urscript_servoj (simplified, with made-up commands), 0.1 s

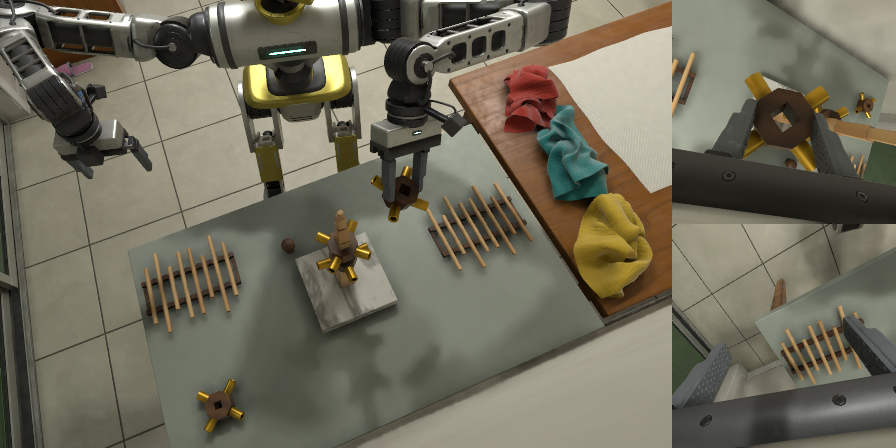R joints 34 104 -15 127 -68 99 -147, 277 -374 251, 0 0 -100, 0 100 0, 110. L joints 123 52 -94 118 89 -83 -86, 453 171 336, 56 -7 -83, 35 -88 31, 51. Torso joints 339. Base. Camera 810 37 1005, -42 2 -91, 12 99 -4
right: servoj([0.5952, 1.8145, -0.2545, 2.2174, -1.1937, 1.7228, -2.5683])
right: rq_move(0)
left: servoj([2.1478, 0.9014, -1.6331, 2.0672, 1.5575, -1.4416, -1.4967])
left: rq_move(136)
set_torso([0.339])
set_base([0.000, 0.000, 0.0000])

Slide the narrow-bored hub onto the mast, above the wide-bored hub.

right: servoj([0.5964, 1.8151, -0.2551, 2.2159, -1.1927, 1.7233, -2.5698])
left: servoj([2.1590, 0.8310, -1.5691, 1.9326, 1.6230, -1.3500, -1.8564])
left: rq_move(159)
